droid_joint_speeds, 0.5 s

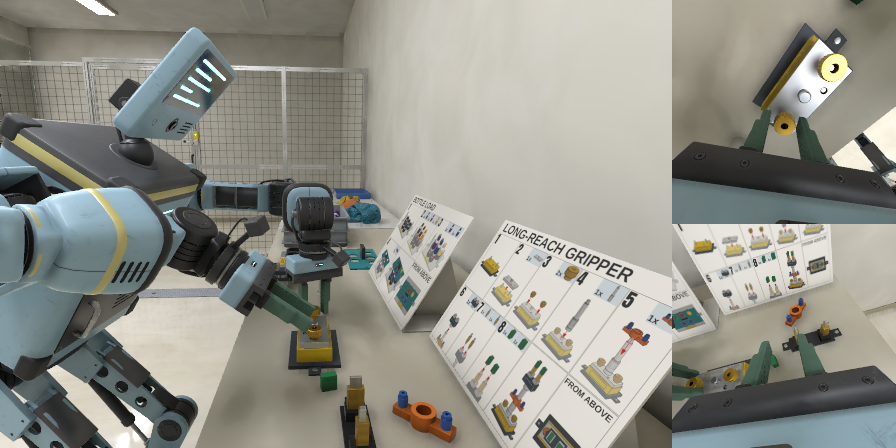R joints 147 65 -117 136 -143 62 84, 544 -257 160, 82 7 -57, 8 -100 -1, 36. L joints 121 4 -88 77 -92 92 -165, 529 -37 71, -1 0 -100, -84 -54 0, 36. Torso joints 326. Base. Camera 632 -780 407, -8 98 -20, 100 8 1

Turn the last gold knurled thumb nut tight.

[-0.01, 0.00, 0.00, 0.00, -0.01, 0.00, 0.00, 0.67, 0.01, 0.01, -0.02, 0.01, 0.01, -0.03, 0.97, 0.67, 0.002, 0.000, 0.000, 0.000]
